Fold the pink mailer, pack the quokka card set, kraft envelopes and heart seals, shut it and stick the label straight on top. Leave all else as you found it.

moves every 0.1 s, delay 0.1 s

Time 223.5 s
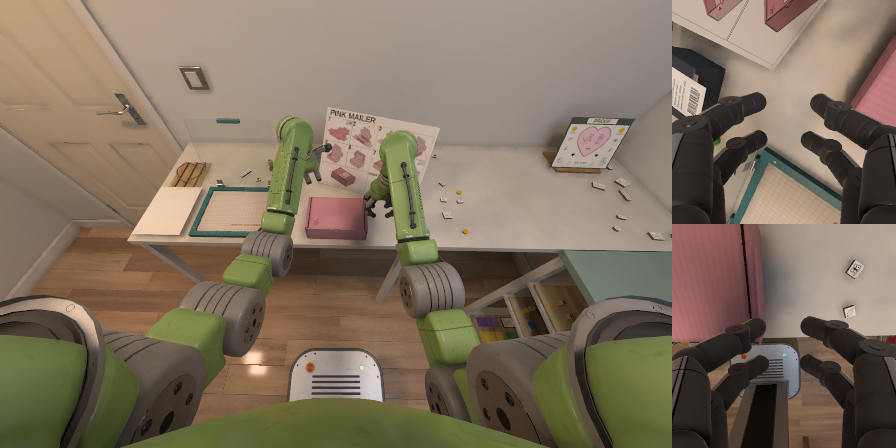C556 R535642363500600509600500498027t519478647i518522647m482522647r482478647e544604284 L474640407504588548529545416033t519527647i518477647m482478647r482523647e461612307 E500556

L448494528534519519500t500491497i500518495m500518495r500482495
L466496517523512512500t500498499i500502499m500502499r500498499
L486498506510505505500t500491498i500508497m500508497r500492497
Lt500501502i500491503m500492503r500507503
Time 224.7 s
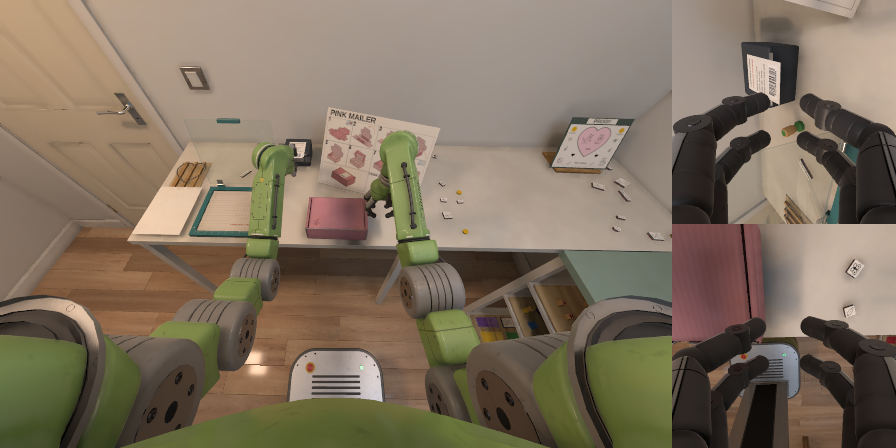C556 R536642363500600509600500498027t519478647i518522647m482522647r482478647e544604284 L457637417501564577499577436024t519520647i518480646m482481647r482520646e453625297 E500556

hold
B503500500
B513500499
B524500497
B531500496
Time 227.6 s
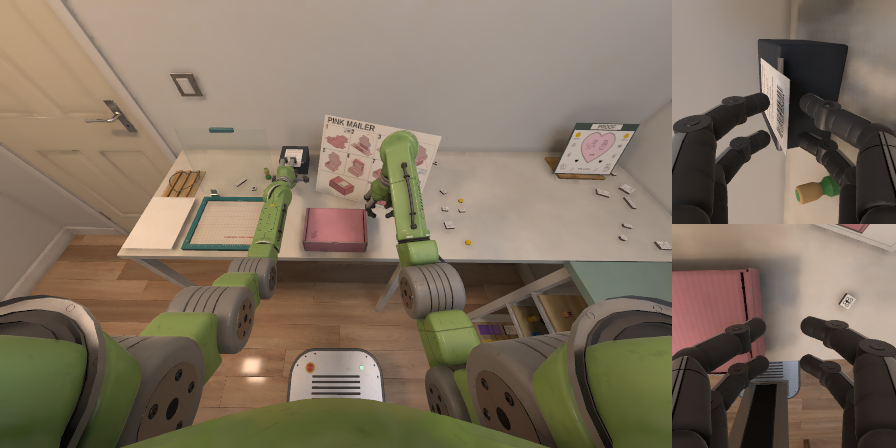C556 R536642362500600509600500498027t519478647i518522647m482522647r482478647e544605284 L452660434501531595499595469024t519520647i518480646m482480647r482520646e451626298 E500556

hold
hold
L500499500
hold
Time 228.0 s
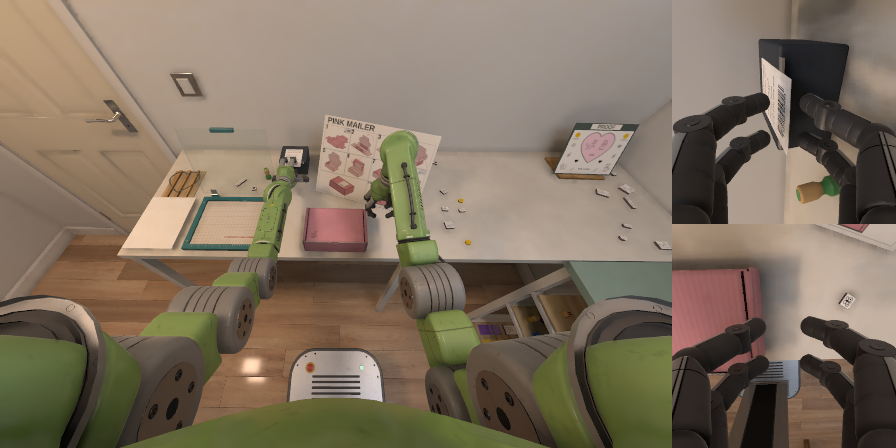C556 R536642362500600509600500498027t519478647i518522647m482522647r482478647e544605284 L452659434501531595499595469024t519520647i518480646m482480647r482520646e451626298 E500556

L500498500
hold
hold
hold
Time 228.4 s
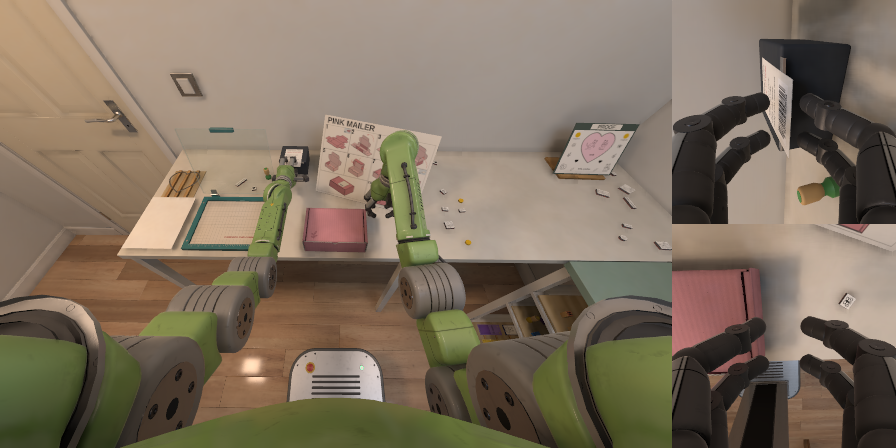C556 R536642362500600509600500498027t519478647i518522647m482522647r482478647e544605284 L452659434501531595499595469024t519520647i518480646m482480647r482520646e451625299 E500556

L500501499t500495500i500504500m500506500r500496500
L500502499
Lt500495500i500504500m500506499r500496500
L500500499t500495500i500504500m500506499r500496500
Lt500495500i500504500m500505500r500496500
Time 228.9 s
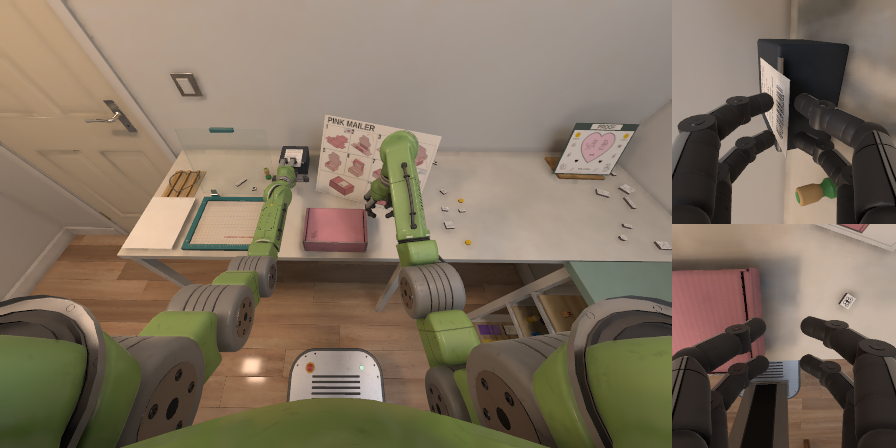C556 R536642362500600509600500498027t519478647i518522647m482522647r482478647e544605284 L452660434501531595499595469015t519515647i518484646m482486647r482516646e451625299 E500556

Lt500495500i500504500m500504500r500496500
Lt500495500i500504500m500504500r500496500
Lt500495500i500504500m500505500r500496500
Lt500495500i500505500m500505500r500496500
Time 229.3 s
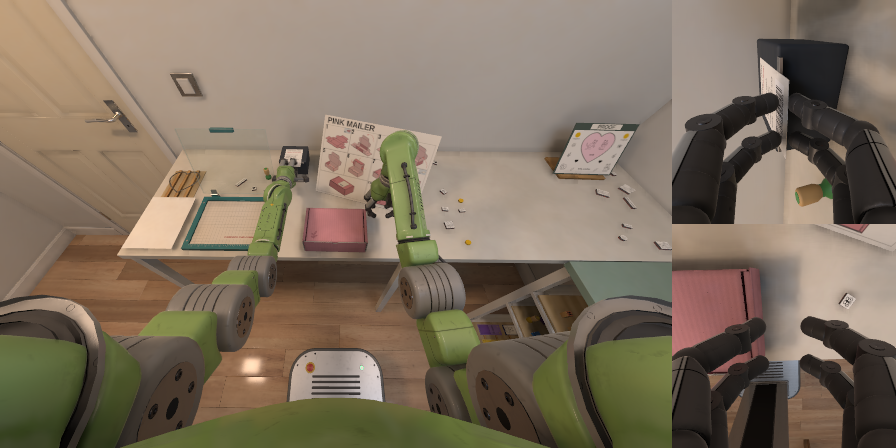C556 R536642362500600509600500498027t519478647i518522647m482522647r482478647e544605284 L452660435501531595499595469004t519509647i518488646m482491646r482512646e451625299 E500556

L500497498i500505500m500501500r500495500
L500489497t500500499i500501500r500495500
L500479496t500498499i500502499m500503499r500499500
L500470494t500493497i500508496m500511495r500494496
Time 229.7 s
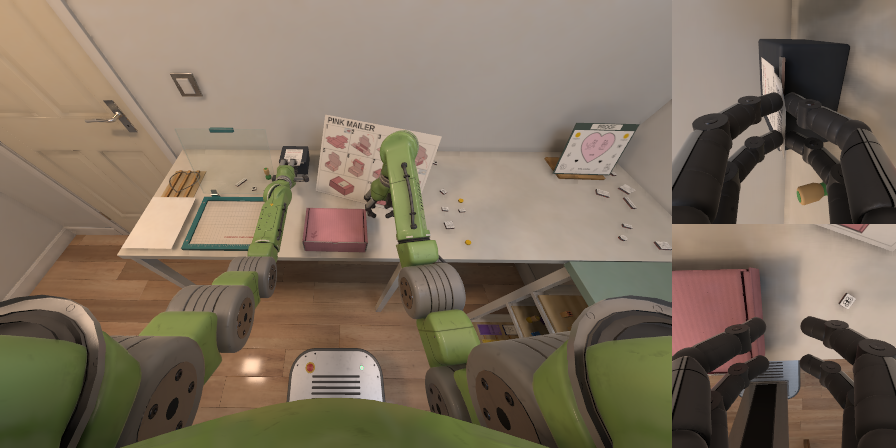C556 R536642362500600509600500498027t519478647i518522647m482522647r482478647e544605284 L452658434501531595499595469000t519506647i518491647m482492647r482508647e451625298 E500556

L500465491t500489496i500514494m500516493r500488493
L501459489t500488494i500517491m500517491r500484491
L501457486m500516492
L503463474
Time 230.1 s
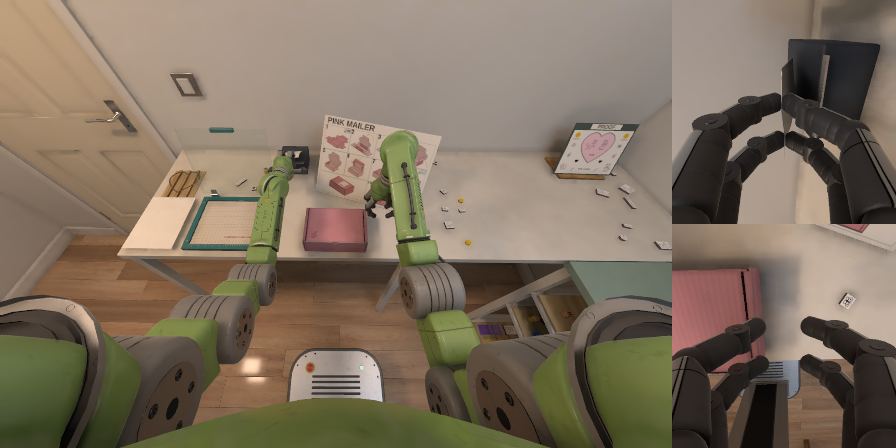C556 R536642362500600509600500498027t519478647i518522647m482522647r482478647e544604284 L452645431501531595499595469000t518504646i518492646m482496646r482508646e451628294 E500556

L505472461i500517492m500515493
L508484450t500490495
L509490446
L512495444
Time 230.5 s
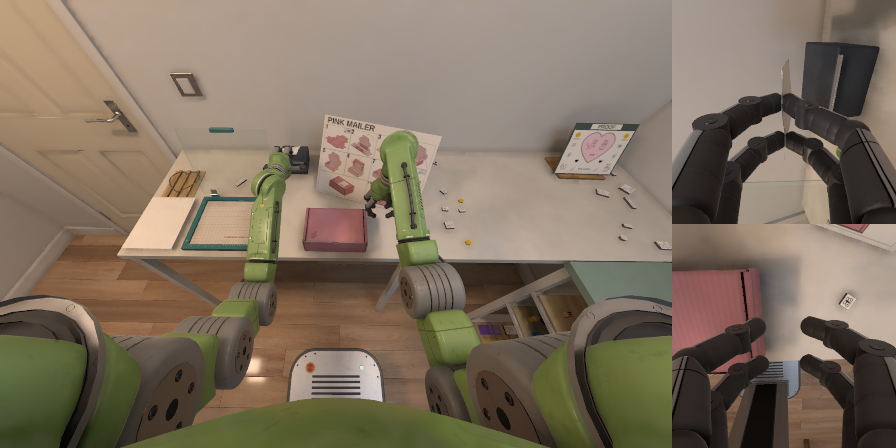C556 R536642362500600509600500498027t519478647i518522647m482522647r482478647e544604284 L454633417501531595499595469000t518504646i518492646m482496646r482507646e451634283 E500556

L515497445
L520500448
L524501449
L529503451
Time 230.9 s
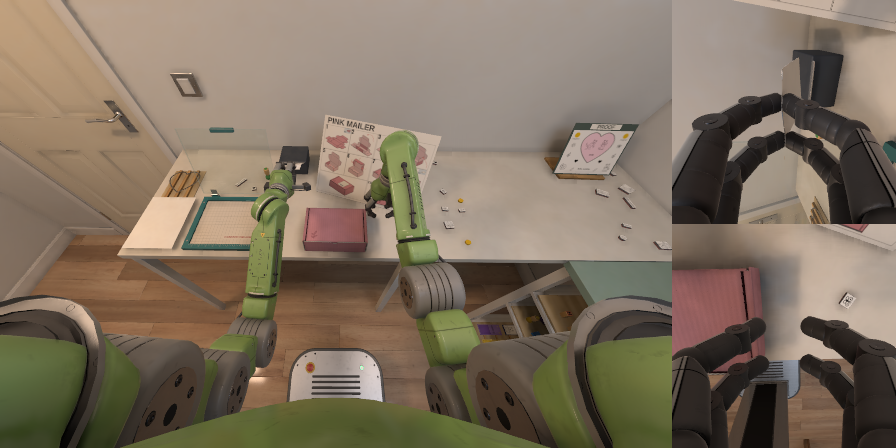C556 R536642363500600509600500498027t519478647i518522647m482522647r482478647e544604285 L460631395501531595499595469000t518504646i518492646m482496646r482507646e452641264 E500556

L533504453
L536506455
L537507457
L537507457
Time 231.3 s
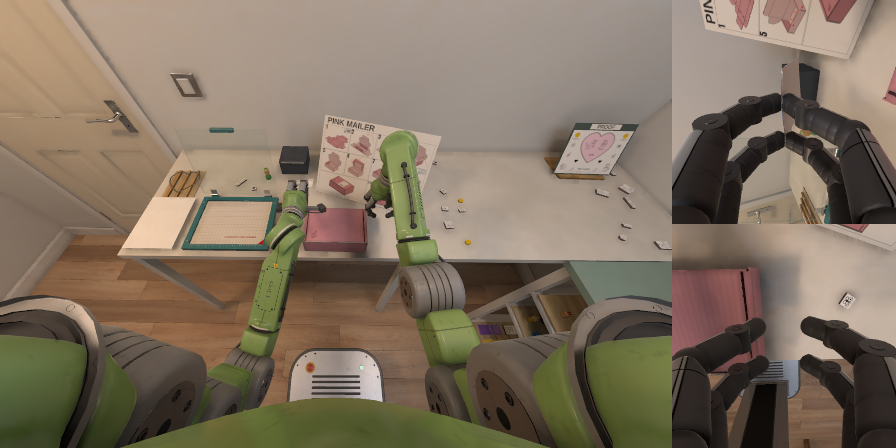C556 R536642363500600509600500498027t519478647i518522647m482522647r482478647e544604285 L472633376501531595499595469000t518504646i518492646m482496646r482507646e451643248 E500556

L537507457
L537508459
L537510464
L535514478
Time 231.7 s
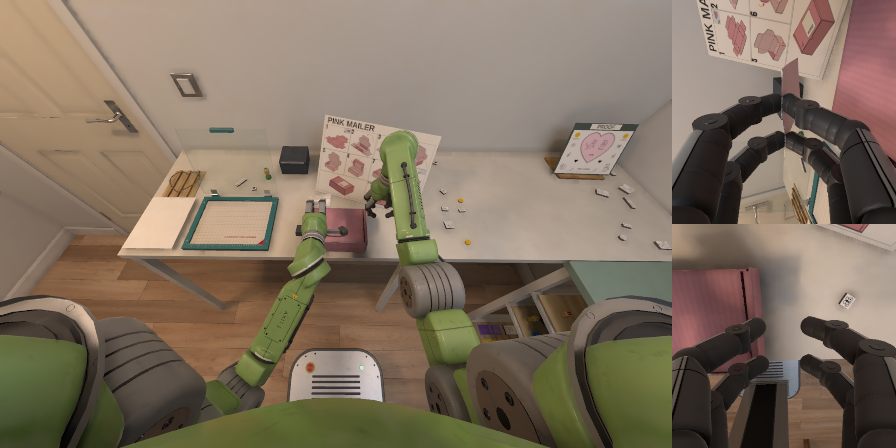C556 R536642363500600509600500498027t519478647i518522647m482522647r482478647e544605285 L487636359501531595499595469000t518504646i518492646m482496646r482507646e446643239 E500556

L531518491
L519513498
L508505499
hold
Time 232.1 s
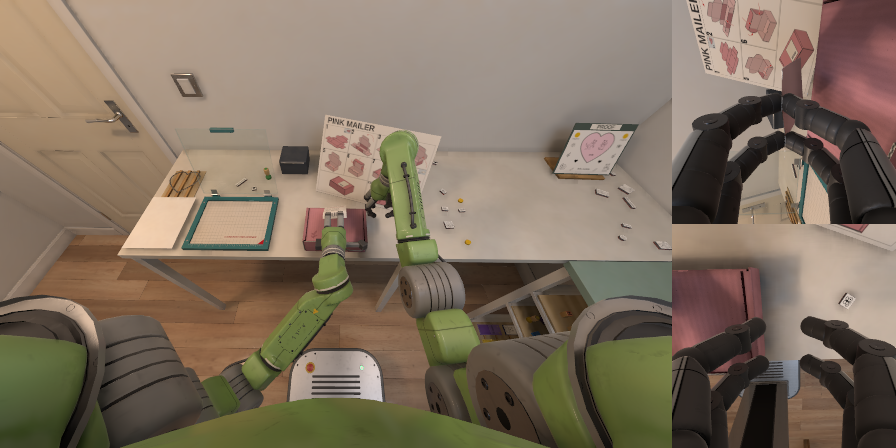C556 R536642363500600509600500498027t519478647i518522647m482522647r482478647e544605285 L498641353501531595499595469000t518504646i518492646m482496646r482507646e446643240 E500556

hold
hold
hold
L500501500500502506500
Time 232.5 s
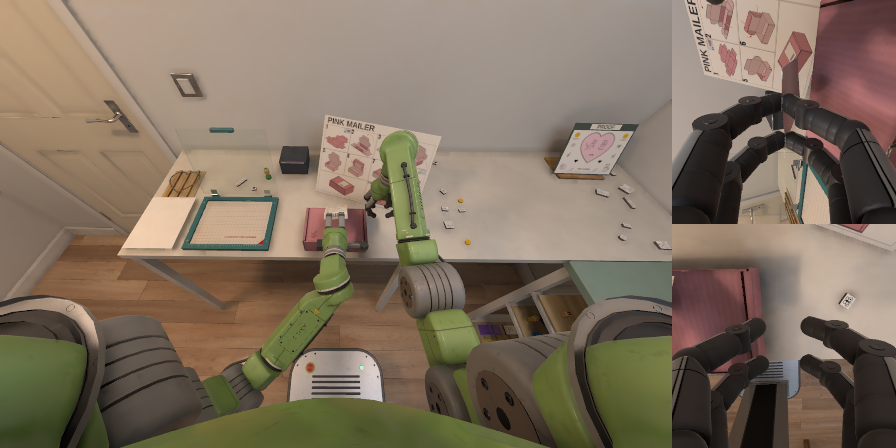C556 R536642363500600509600500498027t519478647i518522647m482522647r482478647e544605285 L499641353501531595499595469000t518504646i518492646m482496646r482507646e446643241 E500556

L500501500501504511500
L500501499501503509500
L500500498500501504500
hold
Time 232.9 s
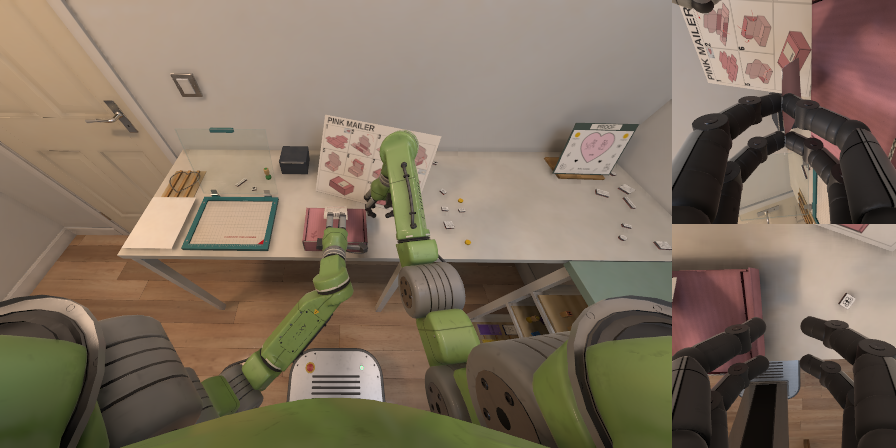C556 R536642363500600509600500498027t519478647i518522647m482522647r482478647e544605285 L499642353501530595488595470000t518504646i518492646m482496646r482507646e446643240 E500556

L500499499
R497500500 L499500499
R480505504498500500500e492492507 L499506498498500500500e501500500
R462510509496500500500e485484514 L499511497495501501500e501502500
